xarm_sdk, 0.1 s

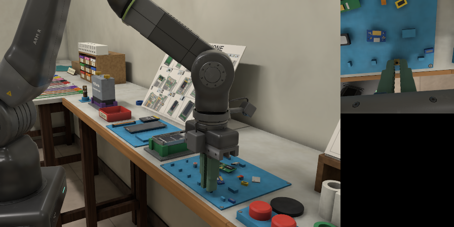R 504 -194 22, 0 0 -100, 39 -92 0, 8. Camera 340 -779 333, 14 95 -27, 99 -14 0
arm.set_servo_cartesian([503.7, -194.2, 21.9, 179.9, 0.0, 23.2])
arm.set_gripper_position(59)

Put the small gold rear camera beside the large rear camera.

arm.set_servo_cartesian([503.9, -192.6, 32.0, 179.9, 0.0, 23.2])
arm.set_gripper_position(54)
